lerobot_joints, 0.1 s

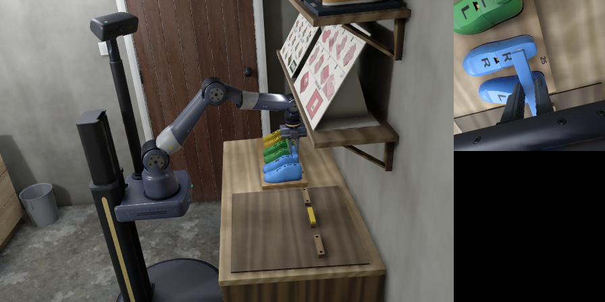R joints -10 54 49 1 76 -79, 649 111 139, 0 1 -100, 100 -1 0, 17. Torso joints 498. Base. Camera 438 -1531 1005, -5 89 -45, 99 0 -10
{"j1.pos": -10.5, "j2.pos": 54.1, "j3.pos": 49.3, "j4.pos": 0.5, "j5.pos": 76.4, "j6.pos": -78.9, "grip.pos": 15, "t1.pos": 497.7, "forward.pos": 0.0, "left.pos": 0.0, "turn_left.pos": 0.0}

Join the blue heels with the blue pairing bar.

{"j1.pos": -10.6, "j2.pos": 54.2, "j3.pos": 50.2, "j4.pos": 0.5, "j5.pos": 75.4, "j6.pos": -78.9, "grip.pos": 0, "t1.pos": 497.7, "forward.pos": 0.0, "left.pos": 0.1, "turn_left.pos": 0.0}
